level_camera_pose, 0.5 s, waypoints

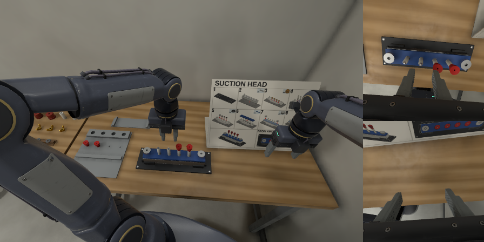R 338 491 294, 0 100 0, 100 0 -6, 79. L -43 474 352, 0 100 0, 100 0 -7, 32. Base. Camera 632, 0 74 67, 100 0 0
R584623324500600500600500494079 L489619338500600500600500493032 B500500500

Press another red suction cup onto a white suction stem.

L443633347500600500600500493032
